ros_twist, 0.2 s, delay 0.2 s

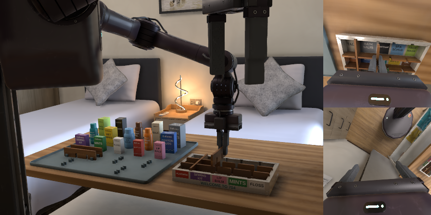R 290 -385 404, 0 0 -100, 0 100 0, 110. L 514 244 82, -4 -4 -100, 78 -62 0, 5. Base. Camera 105 -828 448, 19 96 -19, 98 -20 -4

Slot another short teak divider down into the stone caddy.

right_twist: {linear: {x: 0.000, y: 0.000, z: 0.000}, angular: {x: 0.00, y: 0.00, z: 0.00}}
right_gripper: {position: 0.110}
left_twist: {linear: {x: 0.008, y: 0.008, z: -0.010}, angular: {x: 0.00, y: 0.00, z: 0.00}}
left_gripper: {position: 0.000}
cmd_vel: {linear: {x: 0.000, y: 0.000}, angular: {z: 0.00}}
